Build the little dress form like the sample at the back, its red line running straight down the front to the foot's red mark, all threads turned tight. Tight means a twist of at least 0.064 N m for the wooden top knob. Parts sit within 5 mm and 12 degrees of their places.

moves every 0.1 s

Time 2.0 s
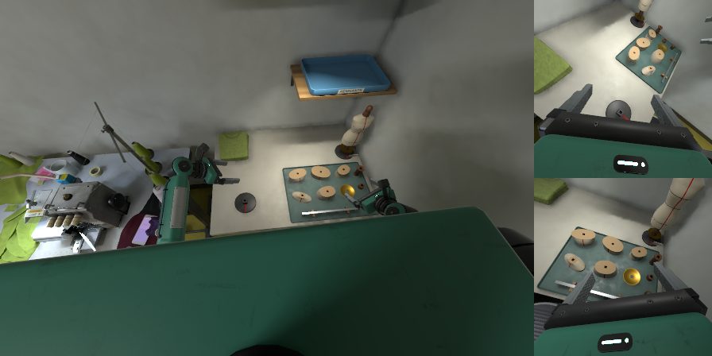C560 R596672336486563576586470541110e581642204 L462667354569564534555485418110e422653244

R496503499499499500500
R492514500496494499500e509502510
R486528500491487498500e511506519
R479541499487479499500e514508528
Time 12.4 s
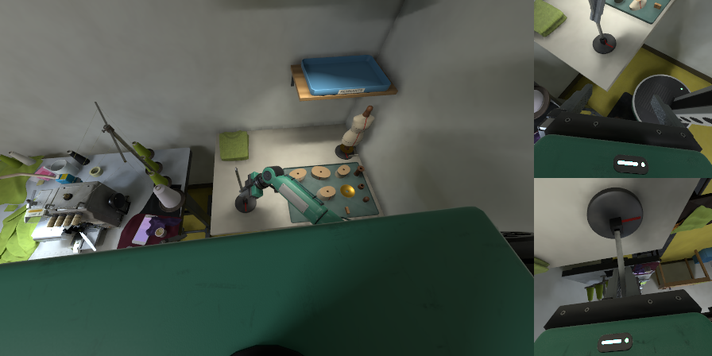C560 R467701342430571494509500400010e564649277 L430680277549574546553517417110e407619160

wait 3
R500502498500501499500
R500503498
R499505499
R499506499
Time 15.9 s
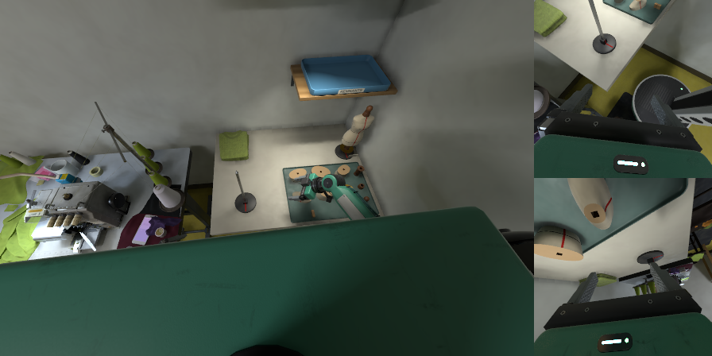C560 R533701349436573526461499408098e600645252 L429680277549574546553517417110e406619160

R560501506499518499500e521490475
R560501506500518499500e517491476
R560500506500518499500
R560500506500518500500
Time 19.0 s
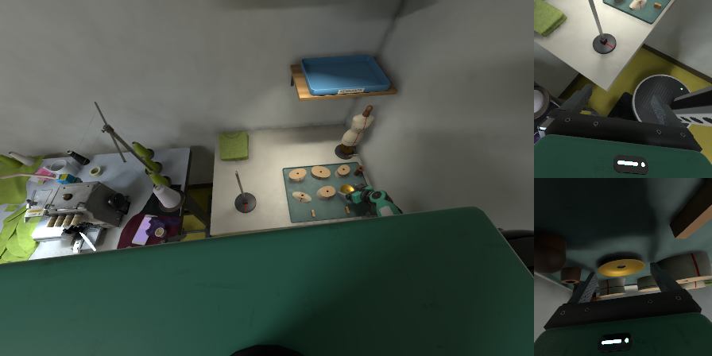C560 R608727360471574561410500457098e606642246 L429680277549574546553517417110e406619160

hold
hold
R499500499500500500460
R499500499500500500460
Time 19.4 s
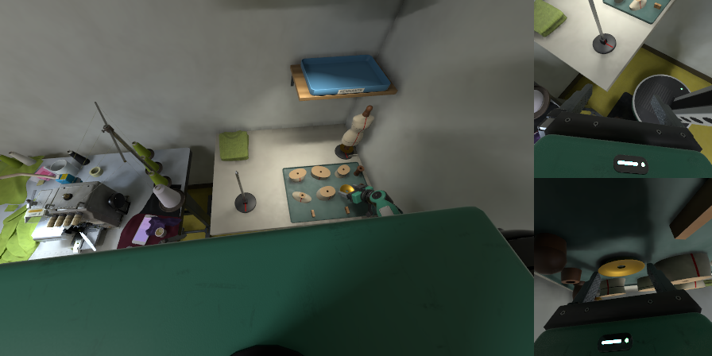C560 R608727360471574561410500457078e606642246 L429680277549574546553517417110e406619160

R499499499500500500460
R499499499500500500490
R499498499500500500490
R499492499500500499490
R499483499
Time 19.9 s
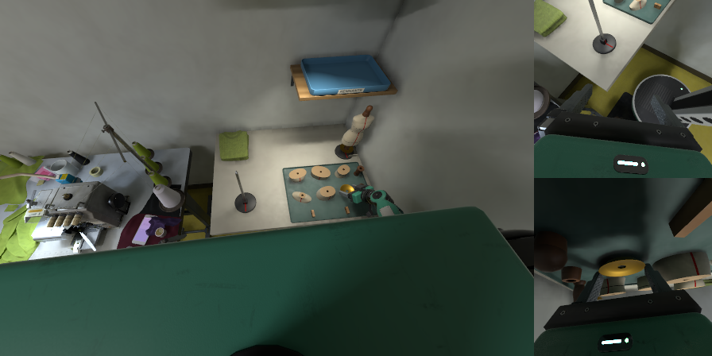C560 R608725360472574561410500457077e607642246 L429680277549574546553517417110e406619160

R497471499
R495462498500499500500
R486455497500497500500
R473453495500494500500e512492489
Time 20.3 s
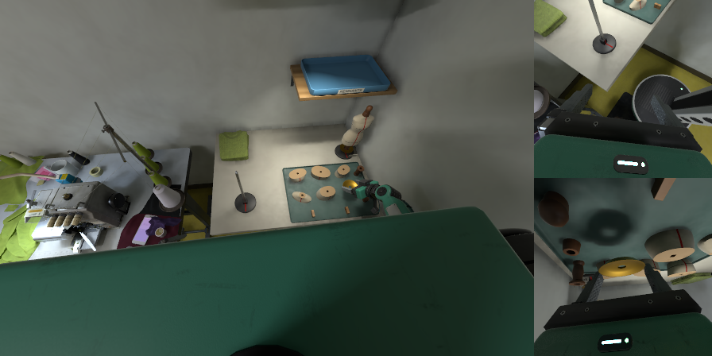C560 R605710360471574560410500456077e613638240 L429680277549574546553517417110e406619160

R459457494500489500500e508494494
R448464494500486501500
R444468493500485501500
R443470493500484500500
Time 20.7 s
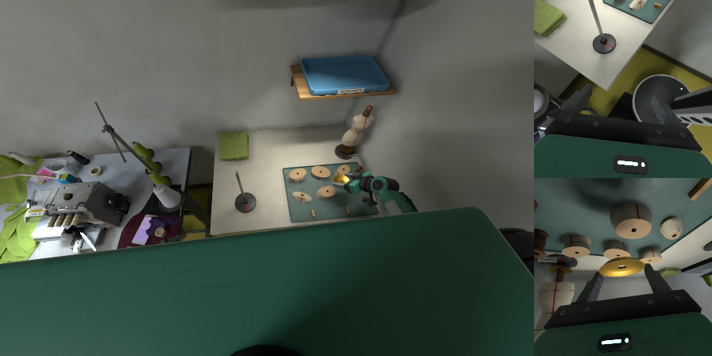C560 R585692357460574554420500440077e616636237 L429680277549574546553517417110e406619160

R442470493500483500500
R442470492500483501500e503499515
R443470492500484501500e500501517
R442470492500484501500e499501521
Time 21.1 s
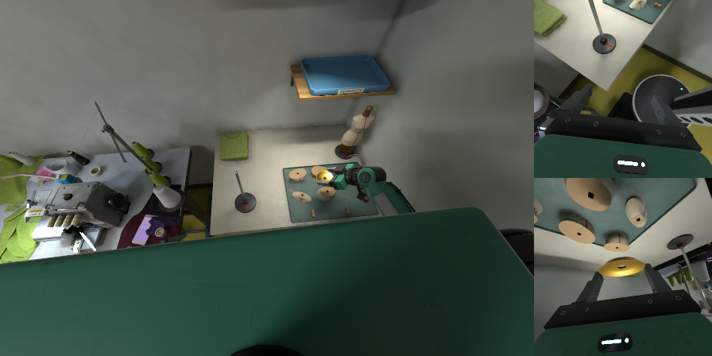C560 R563681355449574544435500424077e616636244 L429680277549574546553517417110e406619160

R443470492500484500500e498502525
R444470491500484500500e495503527
R443470491500483501500e492503530
R444471492500484501500e489503533
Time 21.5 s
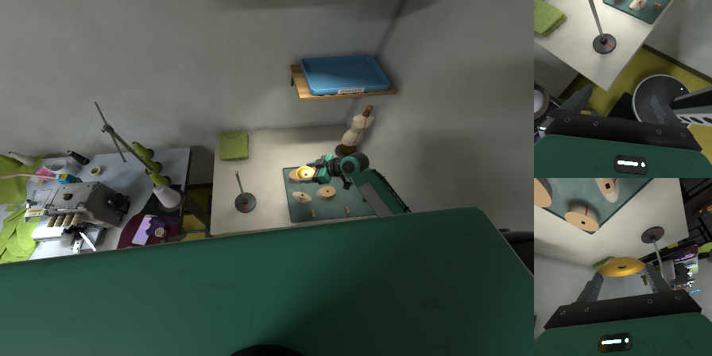C560 R535665351438574528458499409077e612638256 L429679277549574546553517417110e406619160

R444470492500484500500e485503535
R444470491500484500500e481503537
R445470491500484500500e478502537
R445471491500484500500
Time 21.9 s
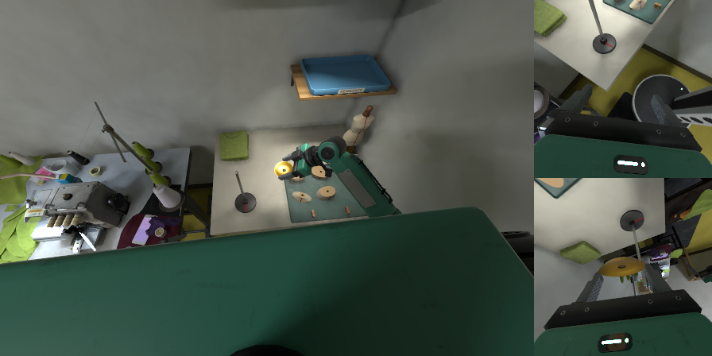C560 R511652347434574512481499402077e601641274 L429680277549574546553517417110e407619160

R444474491500484501500
R444481491499485501500
R444488491500488500500e465500526
R445494492500491500500e464501519
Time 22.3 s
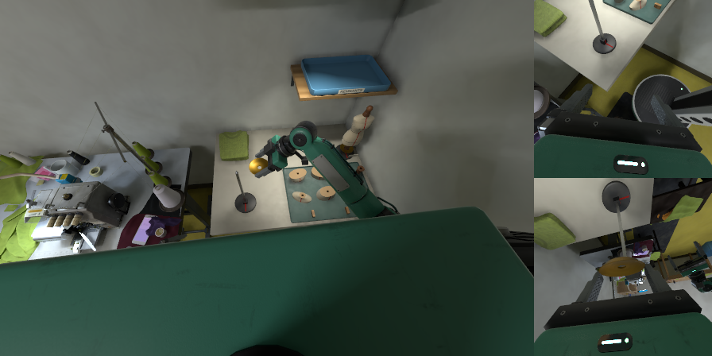C560 R486643343432573497504499400077e584641290 L429680276549574546553517417110e407619160

R452499493500495500500e470502512
R461501495
R472502496
R482501497
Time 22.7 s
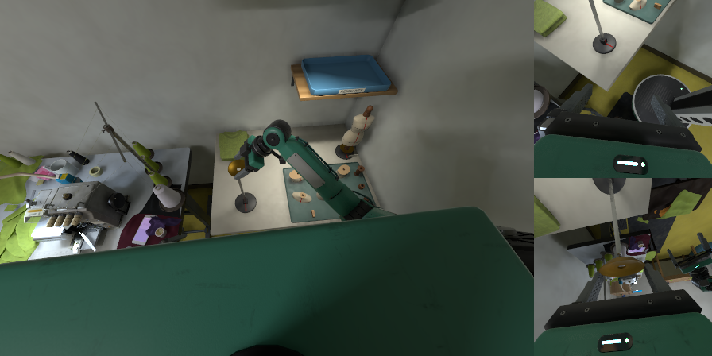C560 R469643341433574494508499400077e571641295 L430679276549574546553517417110e407619160

R491501498
hold
hold
R499500499
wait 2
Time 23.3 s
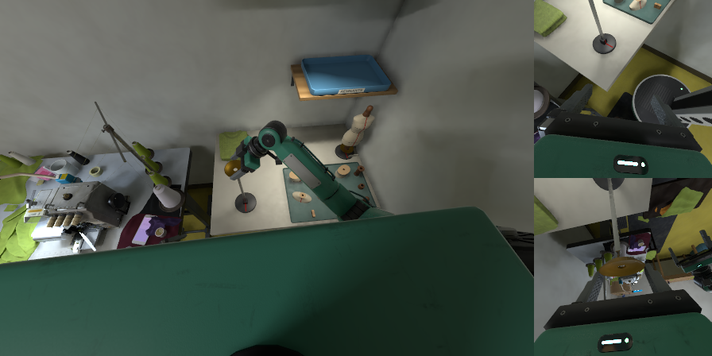C560 R467643341432573494508499400077e569641295 L430679276549574546553517417110e407619160

R499501499
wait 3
R499502499
R500504500500499501500
R500505500
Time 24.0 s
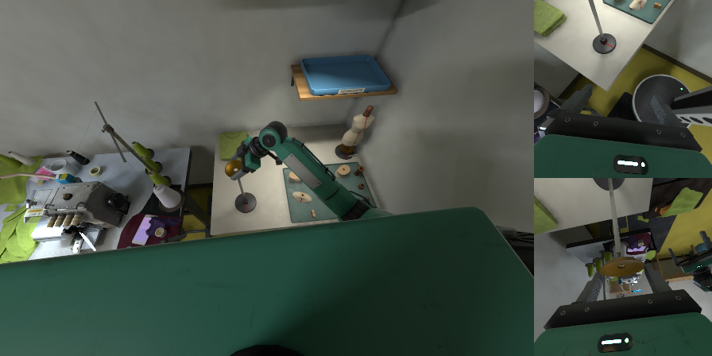C560 R467644342432573493509499400077e569641295 L430679277549574546553517417110e407619160

R499505500
R499505500
R499506500
R499506499
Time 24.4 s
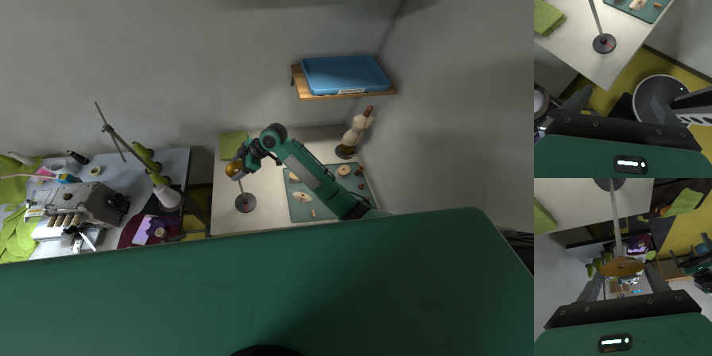C560 R467646342432573493509499400077e570642294 L430679277549574546553517417110e407619160

R499506499
R499506499
R499505499
R499505499
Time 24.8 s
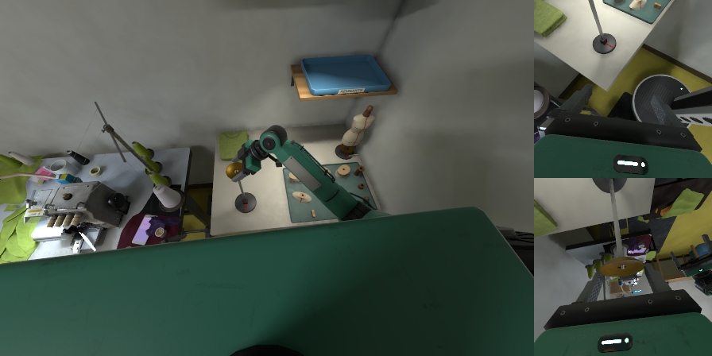C560 R467648342432573493509499400077e570642293 L430679276549574546553517417110e407619160

R499506499
R499506499
R499505499
R499505499
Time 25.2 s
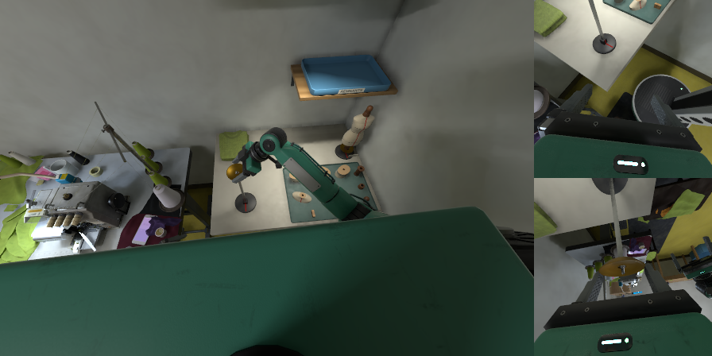C560 R467651342432573493509499400077e570642292 L430679277549574546553517417110e407619160

R499506499
R499505499
hold
hold
hold
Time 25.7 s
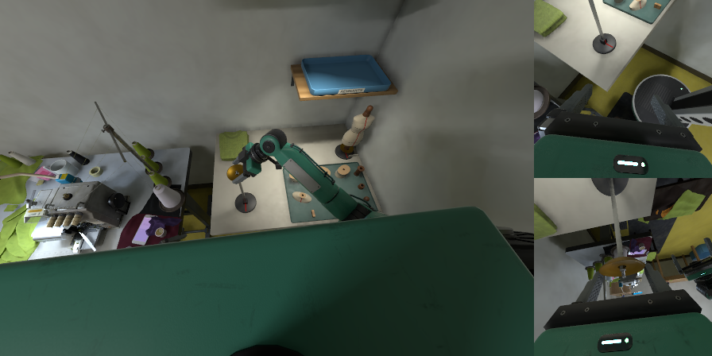C560 R467652342432573493509499400077e570643292 L430679277549574546553517417110e407619160

R499507498
R499516498
R499527499
R499535499500501500500
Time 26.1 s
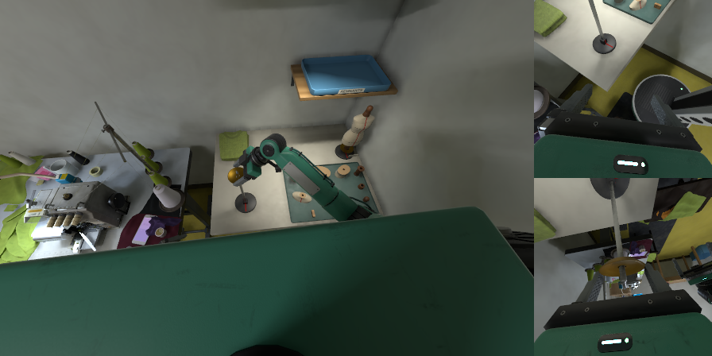C560 R467659342432573493509499400077e571644290 L430679277549574546553517417110e407619160

R499541499e506507482
R499545499
R499545499
R499545499
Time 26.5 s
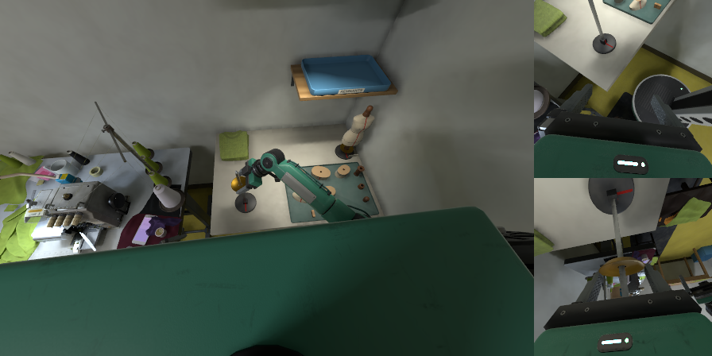C560 R467678342432573493508499400077e571646284 L430680277549574546553517417110e407619160

R499546499
R499546498
R499545498500501500500
R499545499
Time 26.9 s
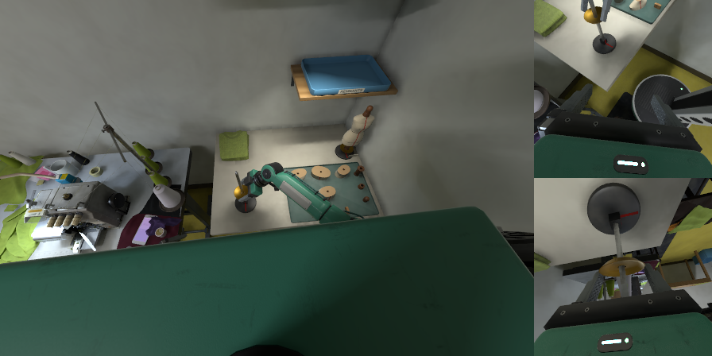C560 R467698341432573494508499400077e568648281 L430680277549574546553517417110e407619160

R500543499
R499539499
R499530499
R500521500
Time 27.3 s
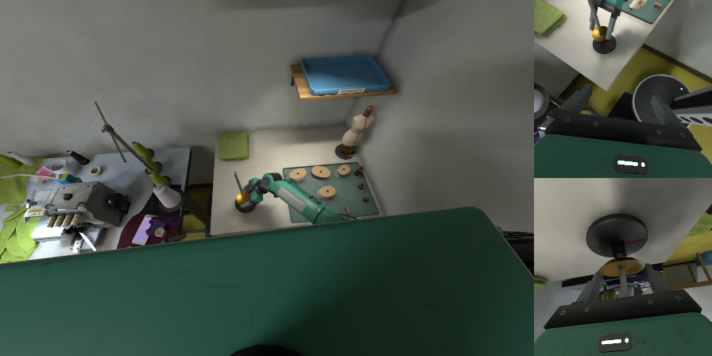C560 R467715341432573494508499400077e563648280 L430680277549574546553517417110e407619160

R499513500
R499509499
hold
hold
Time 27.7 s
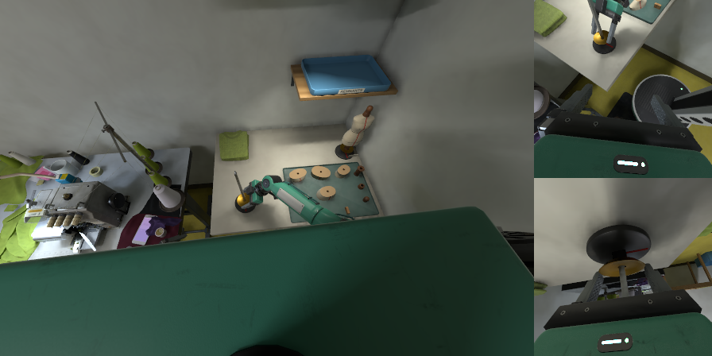C560 R467719341432573494507499400077e562648280 L430680277549574546553517417110e407619160

R499501499500500500500
R499501499500500500520
hold
R499500499
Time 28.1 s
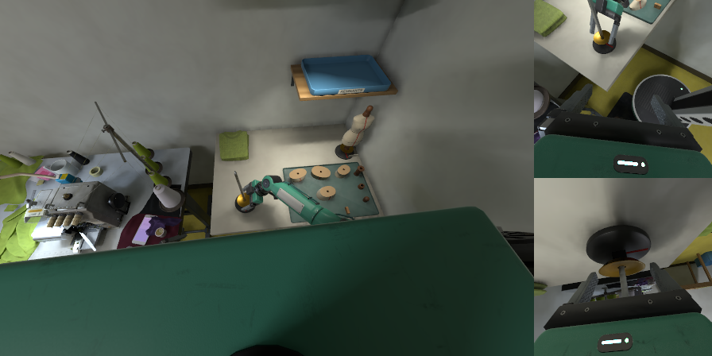C560 R467719341432573494507499400097e562648281 L430680277549574546553517417110e407619160

R499499499
R501498499
R505495500
R510491500
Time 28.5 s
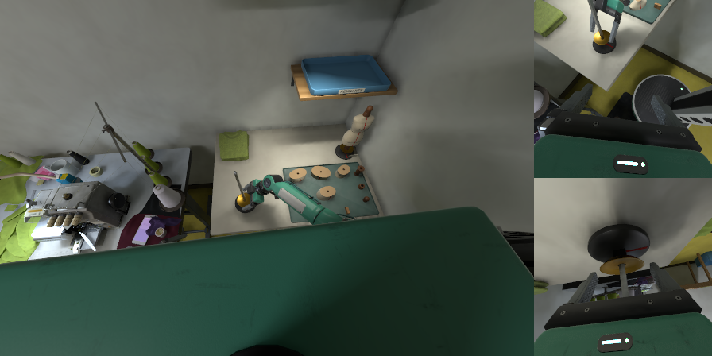C560 R469717342432573494507499400097e563648280 L430680277549574546553517417110e407619160

R518484500
R525476501
R533472503500503500500
R540471505500506500500e540498485
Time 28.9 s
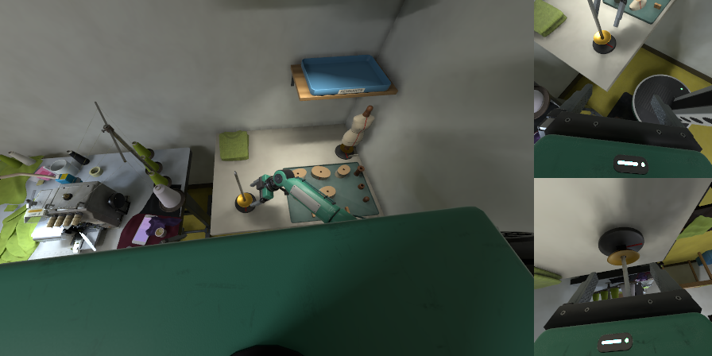C560 R482706343432573497504499400097e575648278 L430680277549574546553517417110e407619160

R547478510501512500500
R552488514503517500500
R556495517506518499500
R558499519509517497500
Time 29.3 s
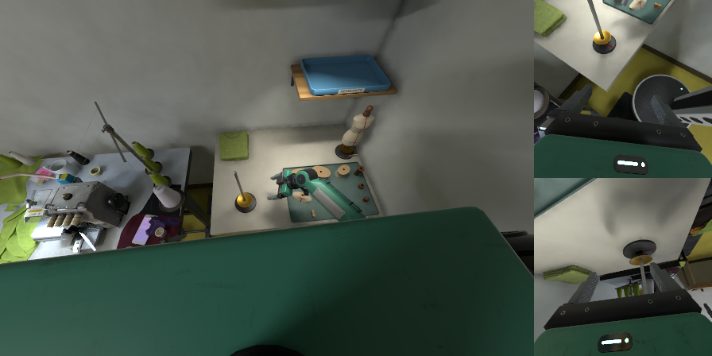C560 R506701350434573518480506402097e591646268 L430679277549574546553517417110e407619160

R558501520510515496500
R558501520511514495500e527492476
R559500519511514493500e522492476
R560500518509515492500e519493479
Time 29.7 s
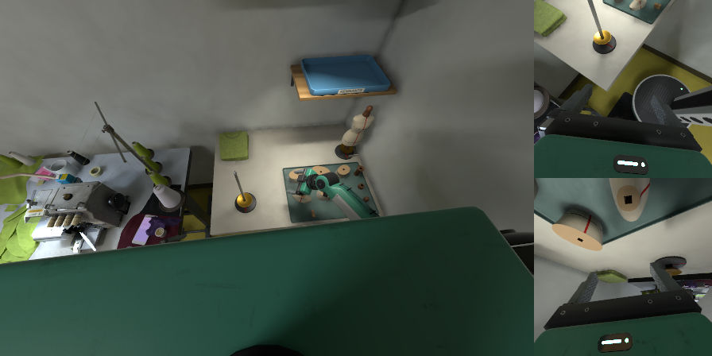C560 R533701359447574543461524411097e602644257 L429680277549574546553517417110e406619160

R560500518507517493500e514495481
R561500518505519494500e508498482
R561500518502523496500e499501483
R561501517500527499500e490505486
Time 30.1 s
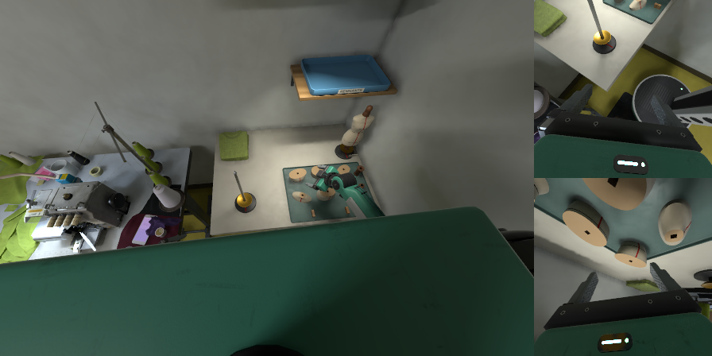C560 R560700368469574560437532429097e603644250 L429680277549574546553517417110e406619160

R561501516499531502500e482508489
R561501516498534505500e474511495
R560500516498537508500
R561500516499540510500
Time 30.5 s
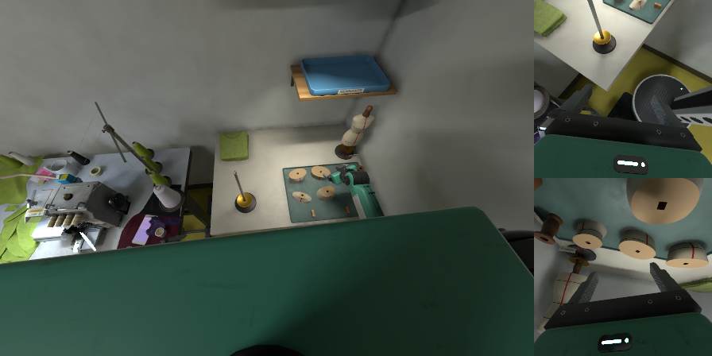C560 R588700376497574567407523470097e592649247 L429680277549574546553517417110e406619160

R561501515500541512500
R560502514501540512500
R557505513501534511500
R551508512502525510500
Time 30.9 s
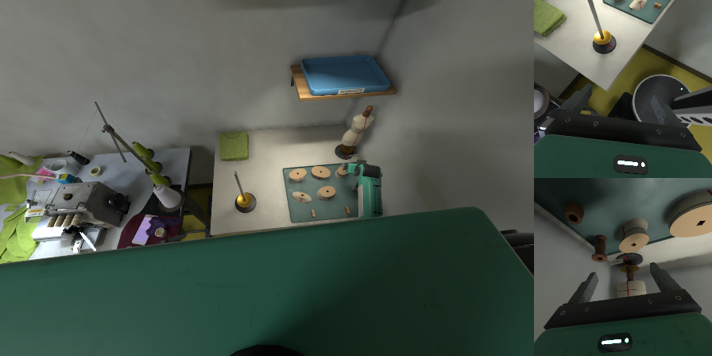C560 R616702382520574564403506523097e578652257 L429680277549574546553517417110e407619160

R541513511502515507500
R529518508501507504500
R518516505501503502500
R510511502
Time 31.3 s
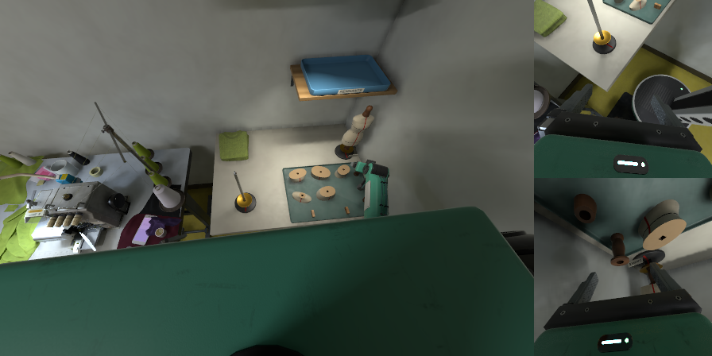C560 R628709386522574563406500533097e581650266 L429680277549574546553517417110e406619160

R503505500
R499501499
hold
hold
R499506500500500500460
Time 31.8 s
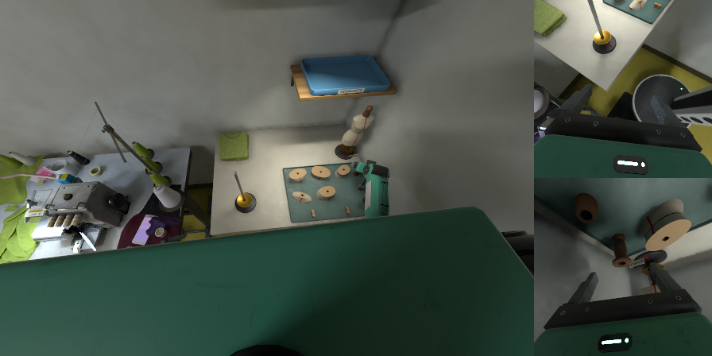C560 R629709386522574563406500533097e582649266 L429680277549574546553517417110e406619160

R500513501500500500460
R500519502500500500469
R500523502
R499523502
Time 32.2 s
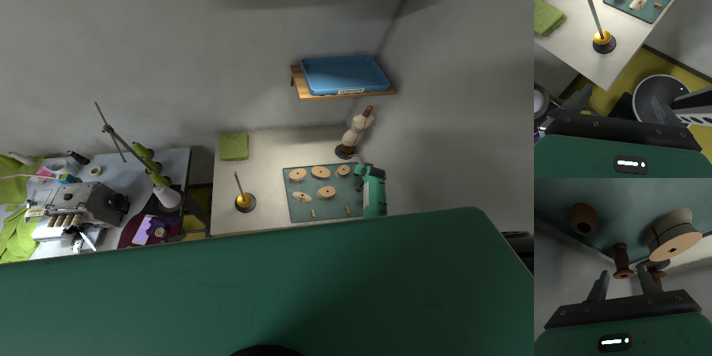C560 R629717387522574563406500534052e583648270 L429680277549574546553517417110e406619160

R499520501
R499515501
R499511501
R499506500
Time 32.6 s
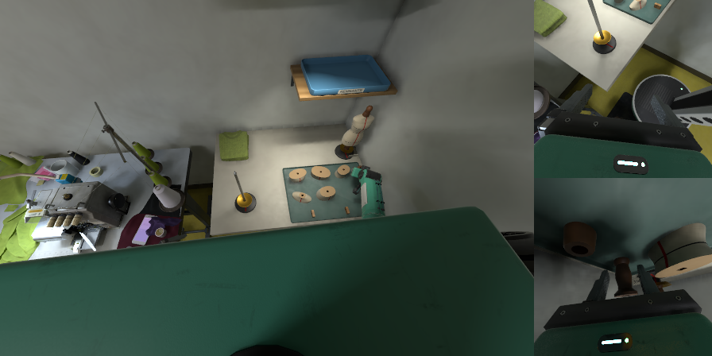C560 R630725388522575563406500534052e583647274 L429680277549574546553517417110e406619160

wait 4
R498499499
hold
R498498499
hold
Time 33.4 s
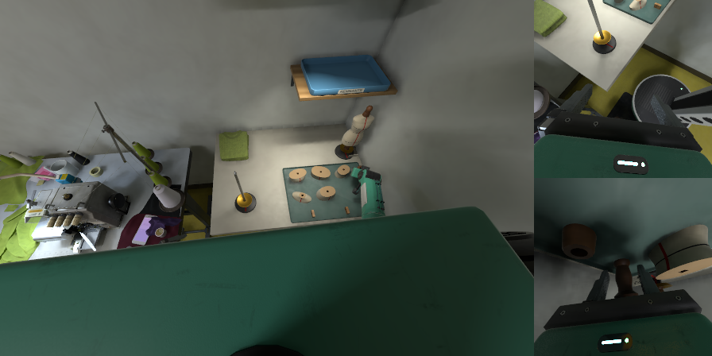C560 R630725388522575563406500534052e583647275 L429680277549574546553517417110e406619160

R498499499
hold
R498500499500500500460
R498499499500500500460
R498499499500500500460
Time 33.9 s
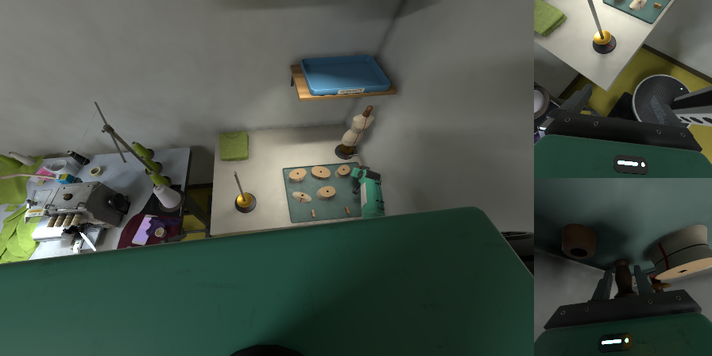C560 R629725388522575563406500534029e583647275 L429680277549574546553517417110e406619160

R498499499500500499471
R498498499
R498491499
R498482499
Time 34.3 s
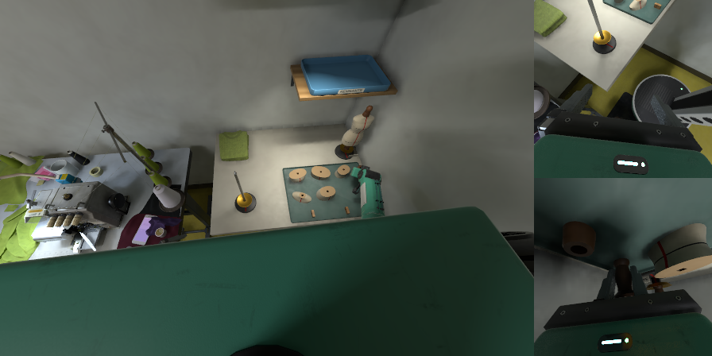C560 R629724388523574563406501534028e582647274 L429680277549574546553517417110e406619160

R497470499
R493461497500499500500e502503489
R482455495500495500500e501504483
R469455492500491500500
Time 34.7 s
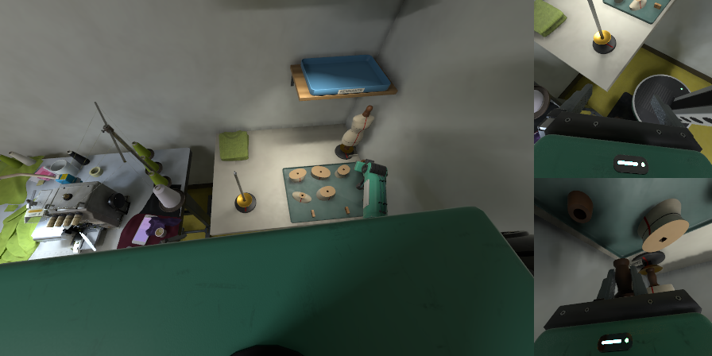C560 R627710388522575563405500532028e581650267 L429680277549574546553517417110e406619160

R455461489501485500500
R443470487501480500500
R439474485500477500500
R438475485500476501500
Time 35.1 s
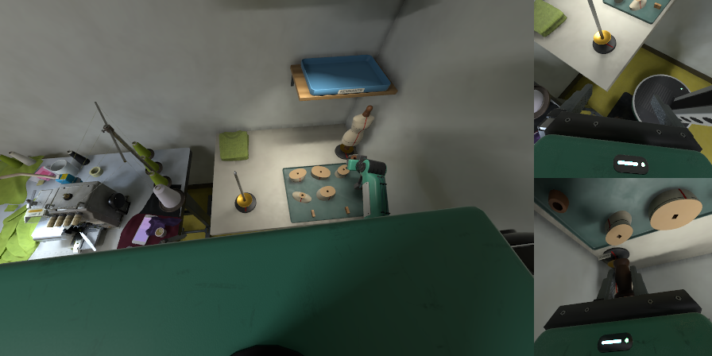C560 R603692382503574567400501504028e583651255 L429680277549574546553517417110e406619160

R438476485500475501500
R437475484500475500500
R438475483500476500500e516495495
R437476483499475500500e514495500
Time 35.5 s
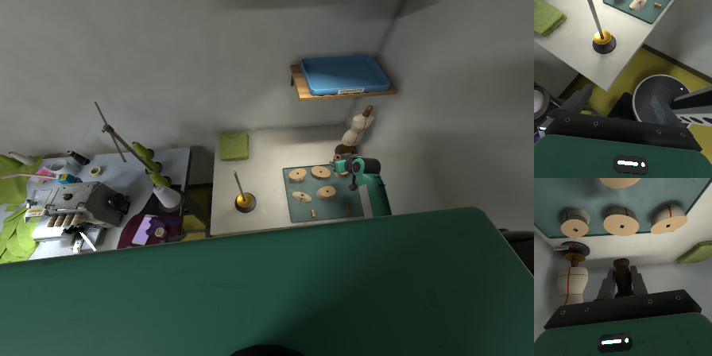C560 R577681375479575563405500469028e589650249 L429680277549574546553517417110e406619160

R437475483499475500500e515495505
R438475483500475501500e515495509
R439476482500476501500e512495513
R439475482500476500500e509496517
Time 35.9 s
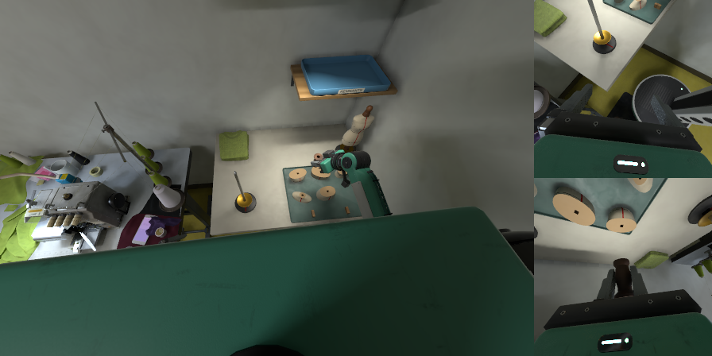C560 R550669368458575551423500437028e592648252 L429680277549574546553517417110e406619160

R439475482500476500500e505496522
R439475481499475500500e501496526
R439475481499475500500e497496529
R440475482500476500500e493497532
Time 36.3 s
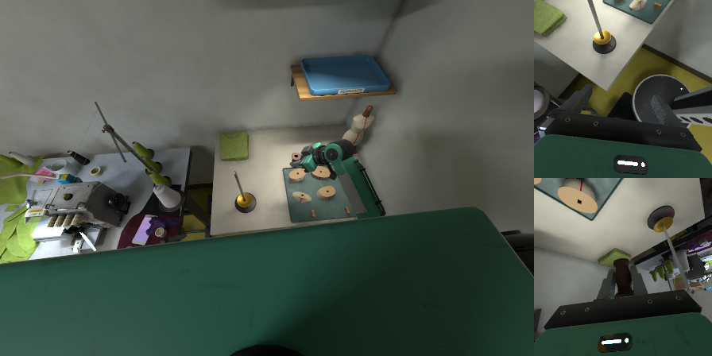C560 R524658360443575532451499413028e590648264 L429680277549574546553517417110e407619160

R441475481500476501500e489496534
R441475481499476501500e484495535
R441476481499476500500e479494537
R441477481500477500500e475493536
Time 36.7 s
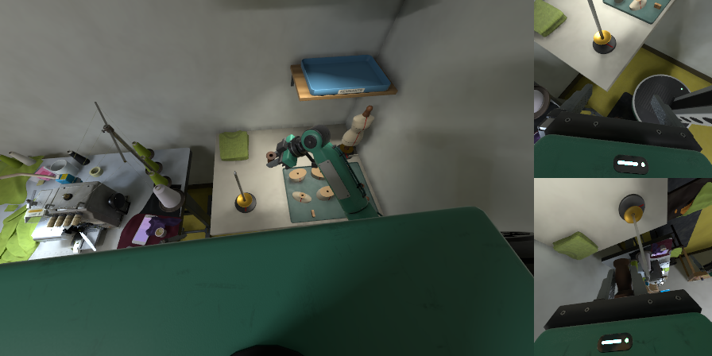C560 R498647351434575509485499401028e581646280 L429680277549574546553517417110e407619160

R442483481500481500500e472494528
R444489483500486500500e470496521
R451495485500492500500e474498512
R460499488500497500500e479500504
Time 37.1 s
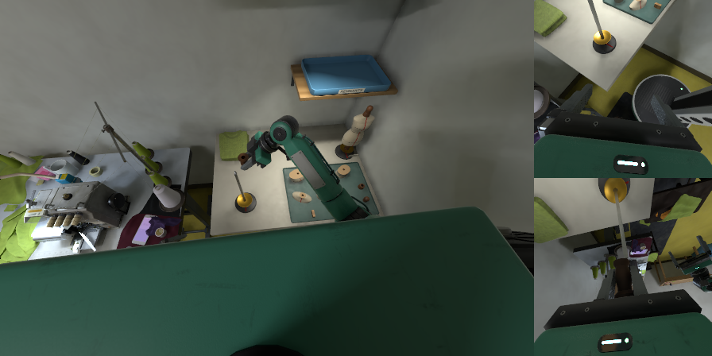C560 R474641344434575494507499400028e566644291 L430680276549574546553517417110e407619160

R471501492
R481502494
R491501497
hold
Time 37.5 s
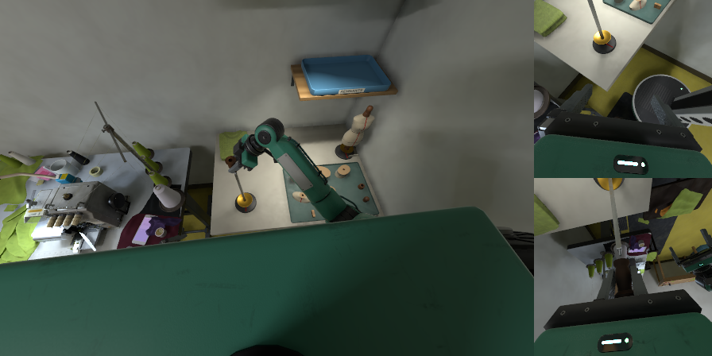C560 R466641342434575494507499400028e560644291 L430680277549574546553517417110e407619160

hold
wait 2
R499501498
R500502498
hold
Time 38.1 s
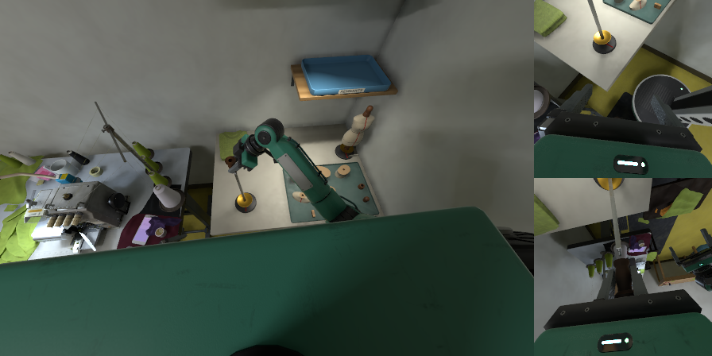C560 R466642342434575494507499400028e560644291 L430680277549574546553517417110e407619160

hold
hold
R499502499
R500504499499500500500
R501505499
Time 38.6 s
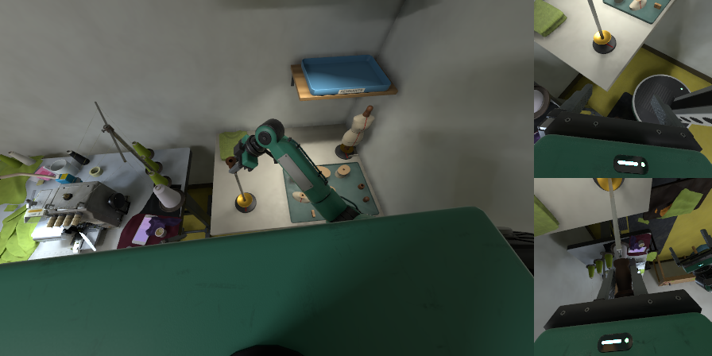C560 R466642342434575494507498400028e560644291 L430680277549574546553517417110e407619160

R501505499
R500506499
R499507499
R499507499
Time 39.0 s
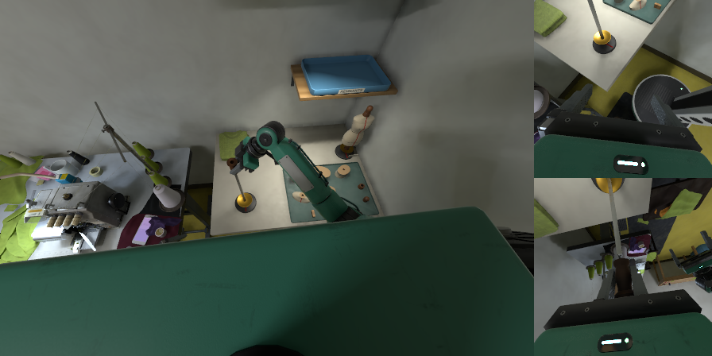C560 R466645342434575493507498400028e561644290 L430680277549574546553517417110e407619160

R499506499499500500500
R499506499
R499506499
R499506499
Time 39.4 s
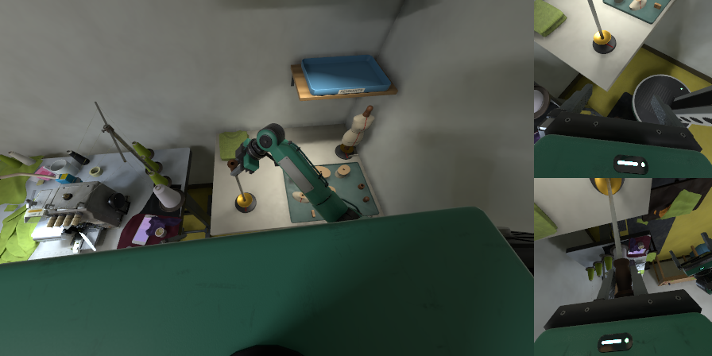C560 R466647342434575493507497400028e562645289 L430680277549574546553517417110e407619160

R499506499
R499506499
R499506499
R499505499
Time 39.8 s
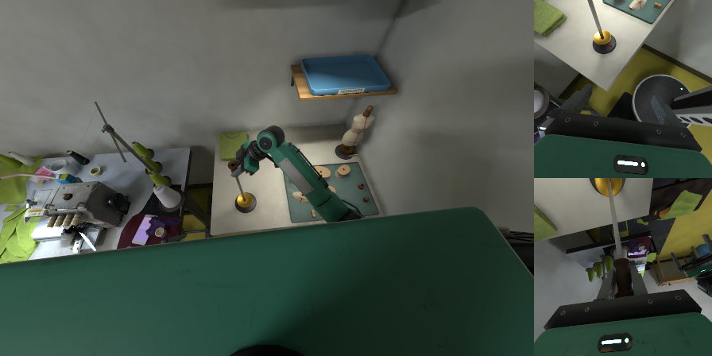C560 R466650342434575493507497400028e562645288 L430680277549574546553517417110e407619160

hold
hold
hold
R499508499
